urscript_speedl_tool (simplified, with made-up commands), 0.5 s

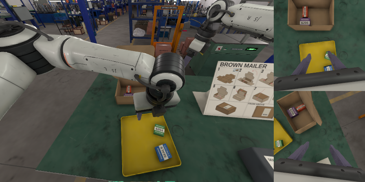R 256 289 459, -15 98 12, 61 -1 80, 92. L 51 358 201, -3 98 20, 98 0 18, 74. Base. Head 0 46. Camera 485, 0 72 70, 100 0 0

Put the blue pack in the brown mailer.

right: speedl(in_tool([0.000, 0.000, 0.000, 0.00, 0.00, 0.00]), a=5)
right: rq_move(72)
left: speedl(in_tool([-0.226, 0.068, 0.030, 0.04, -0.07, -0.15]), a=5)
left: rq_move(107)
set_base([0.000, 0.000, 0.000])
set_head([0.00, 0.00])
